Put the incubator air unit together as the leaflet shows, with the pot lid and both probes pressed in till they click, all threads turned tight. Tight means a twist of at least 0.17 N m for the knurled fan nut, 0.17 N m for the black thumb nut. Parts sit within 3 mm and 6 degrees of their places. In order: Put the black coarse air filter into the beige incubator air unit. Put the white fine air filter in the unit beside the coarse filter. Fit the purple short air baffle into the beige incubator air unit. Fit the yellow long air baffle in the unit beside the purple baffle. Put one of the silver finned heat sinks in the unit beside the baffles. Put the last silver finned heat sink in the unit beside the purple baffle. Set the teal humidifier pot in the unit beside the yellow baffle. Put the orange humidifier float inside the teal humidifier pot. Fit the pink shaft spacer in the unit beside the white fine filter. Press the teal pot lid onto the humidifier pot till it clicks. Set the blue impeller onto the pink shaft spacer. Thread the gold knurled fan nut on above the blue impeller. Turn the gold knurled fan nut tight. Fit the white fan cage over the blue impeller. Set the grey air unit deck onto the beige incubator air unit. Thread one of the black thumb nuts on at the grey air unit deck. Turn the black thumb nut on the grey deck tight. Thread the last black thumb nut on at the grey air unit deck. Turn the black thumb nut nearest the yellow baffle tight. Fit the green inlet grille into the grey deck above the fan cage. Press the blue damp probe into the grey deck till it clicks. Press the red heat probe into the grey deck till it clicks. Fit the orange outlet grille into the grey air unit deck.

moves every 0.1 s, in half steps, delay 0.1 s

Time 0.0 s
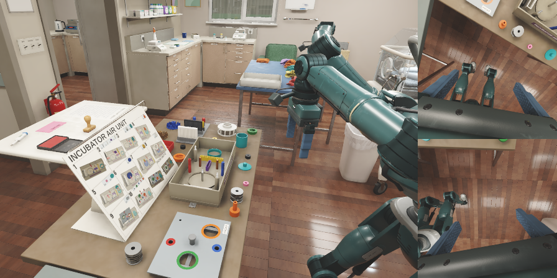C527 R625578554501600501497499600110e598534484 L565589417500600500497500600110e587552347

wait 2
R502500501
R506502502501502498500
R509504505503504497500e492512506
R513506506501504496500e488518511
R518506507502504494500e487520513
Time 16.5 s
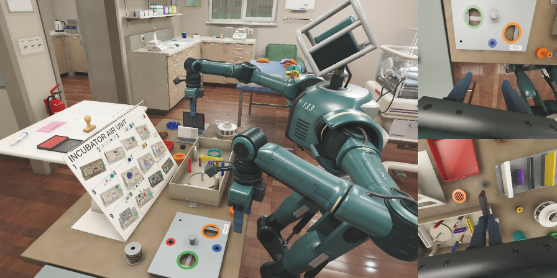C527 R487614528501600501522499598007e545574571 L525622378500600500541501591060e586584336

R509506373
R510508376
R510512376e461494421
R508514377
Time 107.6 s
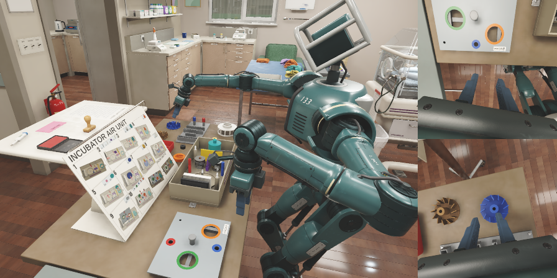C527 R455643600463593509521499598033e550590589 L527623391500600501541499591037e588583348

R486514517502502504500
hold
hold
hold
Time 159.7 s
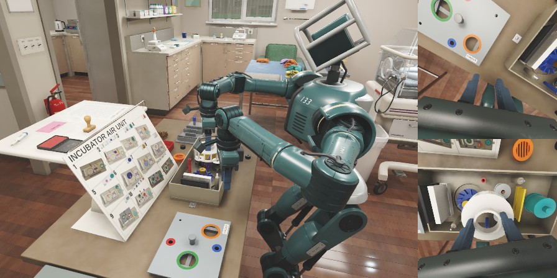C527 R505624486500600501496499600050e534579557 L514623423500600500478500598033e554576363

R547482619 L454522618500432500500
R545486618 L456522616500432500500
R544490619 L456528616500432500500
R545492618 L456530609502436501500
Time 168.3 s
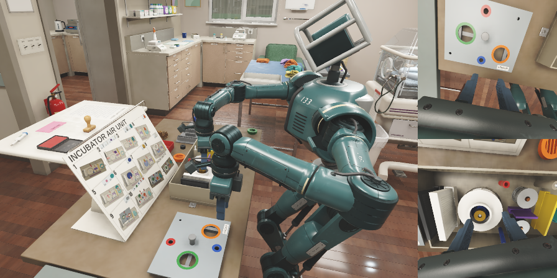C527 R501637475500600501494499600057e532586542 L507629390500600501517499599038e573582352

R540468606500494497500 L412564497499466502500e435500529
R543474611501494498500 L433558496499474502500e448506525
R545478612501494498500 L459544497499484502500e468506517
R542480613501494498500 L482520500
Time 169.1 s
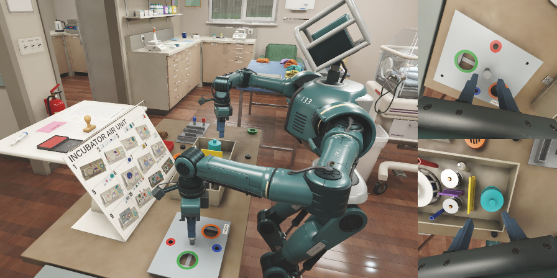C527 R519627521500600501485499599057e549583588 L492641389500600500497500600038e561582357

R543488614501494498500
R543488614501494498500
R543490611501494498500e599496572
R542490610501494498500e602494561
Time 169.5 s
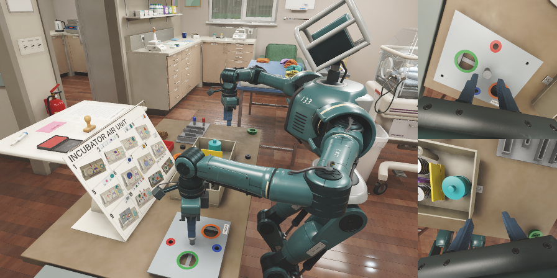C527 R528624544501600501481500598057e568583605 L492641389500600500497500600038e561583357

R542490613501492498500e610496555
R543492611
R543494611500494500500
R540496611500494500500
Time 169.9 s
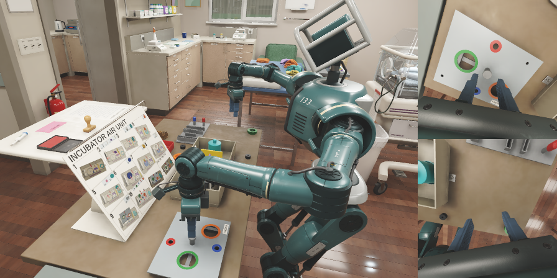C527 R537623567501600500476500597057e592583615 L492641389500600500497500600038e561583357

R538502602500492500500
R530508580501494498500
R519508552501496498500
R506504524
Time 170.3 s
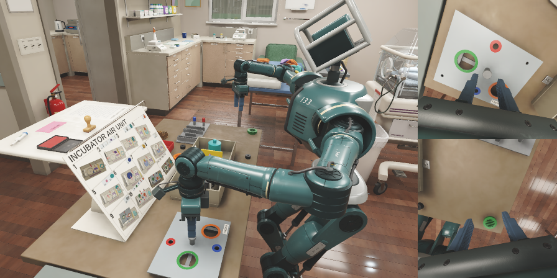C527 R544624584502600499472501596057e608583617 L492641389500600500497500600038e561583357

R501502506
hold
hold
hold
R500500500500500500482 L500524500
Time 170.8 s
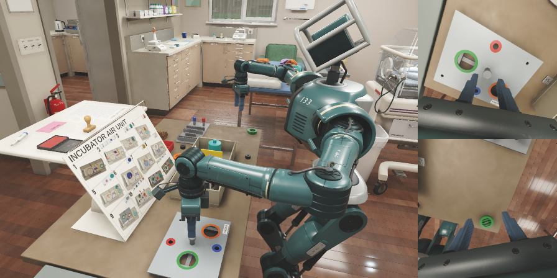C527 R544624585502600500472501596057e609583617 L492641389500600500497500600038e561583357

L500548500
L500556500
L500548500
L500530500
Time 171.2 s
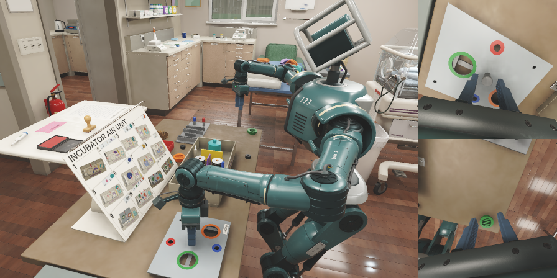C527 R544624585502600500472501596039e609583617 L492651389500600500497500600038e560585358

hold
hold
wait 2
L500500500500500500463
hold
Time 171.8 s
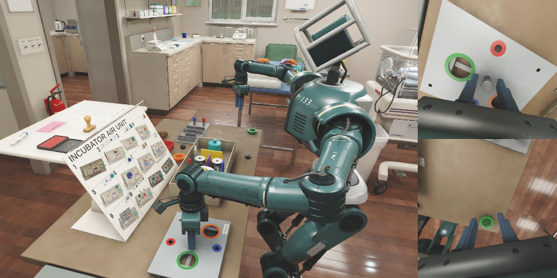C527 R544624585502600500472501596039e609583617 L492653389500600500497500600034e560586358

hold
hold
hold
hold
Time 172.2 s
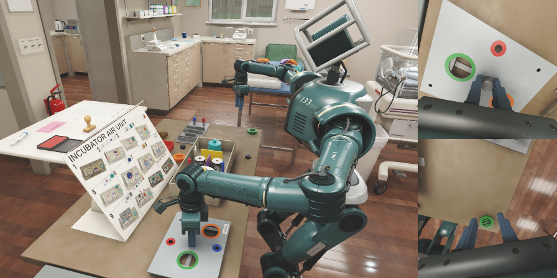C527 R544624585502600500472501596039e609583617 L492653389500600500497500600021e560586358

L500496500
L500482500
L500462503
L500436516
L502418533
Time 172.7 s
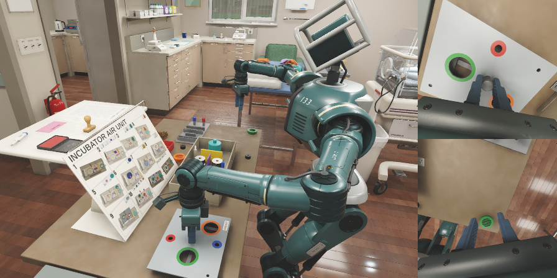C527 R544624585502600500472501596039e609583617 L492646390500600500497500600021e561584358

R500500500 L504416561
L506428583e471474520
L508444600e461472528
L509456606
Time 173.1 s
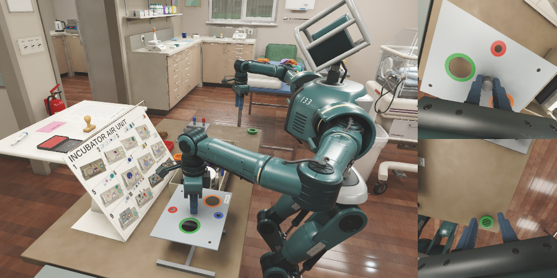C527 R544624585502600500472501596039e609583617 L494630406500600500497500600021e555579362

L511466613
L509474614
L509482614
L508484616
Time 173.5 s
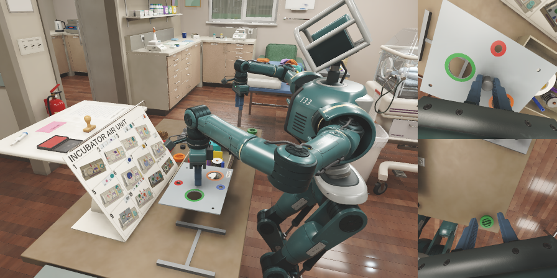C527 R544624585502600500472501596039e609583617 L496625430500600500497500600021e544576372

L509490614e448484566
L509494614e450482573
L509498614
L509502614
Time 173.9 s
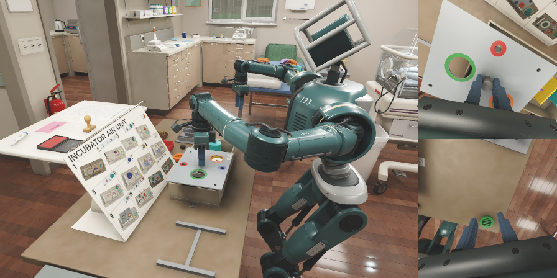C527 R544624585502600500472501596039e609583617 L498623454500600500497500600021e533573387

L509510614
L508518610
L507528586
L506532559
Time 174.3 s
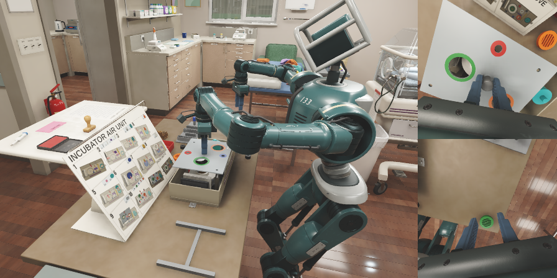C527 R544624585502600500472501596039e609583617 L500627476500600500497500600021e525574405

L503522531
hold
hold
hold
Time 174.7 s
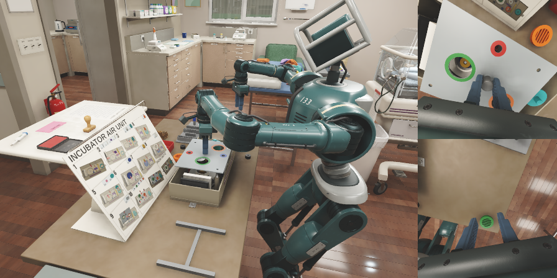C527 R544624585502600500472501596039e609583617 L500630480500600500497500600021e524576408

hold
L500510500
L500520500
L500522500
L500518500
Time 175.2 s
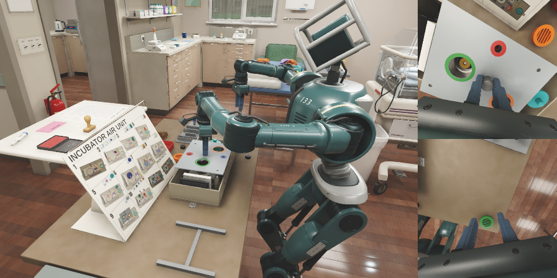C527 R544624585502600500472501596039e609583617 L500633480500600500497500600021e524577408

L501510498
L501504498
hold
hold
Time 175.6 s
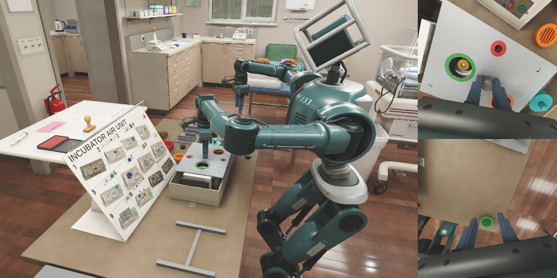C527 R544624585502600500472501596039e609583617 L500635480500600500497500600021e524578408

L500504500
L498510499
L498514499
L500514500
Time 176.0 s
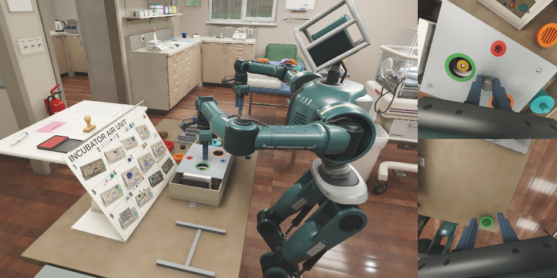C527 R544624585502600500472501596039e609583617 L500637480500600500497500600021e524579408

hold
L500502500
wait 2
L500502500500500500518
hold
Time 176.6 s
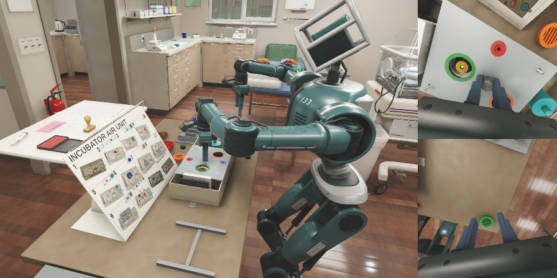C527 R544624585502600500472501596039e609583617 L500638480500600500497500600021e524579408

hold
hold
hold
hold
L500486500
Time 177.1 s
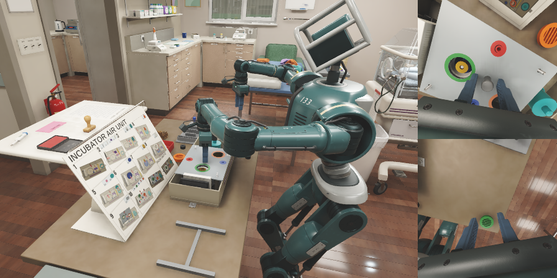C527 R544624585502600500472501596039e609583617 L500638480500600500497500600039e524580408

L500462500
L503448505500488500500e503464503
L514454511500466500500e501466511
L523468519500448500500
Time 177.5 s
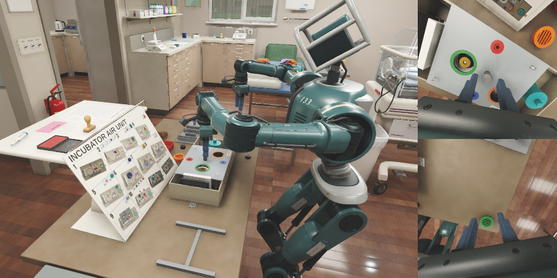C527 R544624585502600500472501596039e609583617 L501629481500600500486500599039e524574409

L531484523500440500500
L531494523500436500500
L531500523500436500500
L531502523500434500500
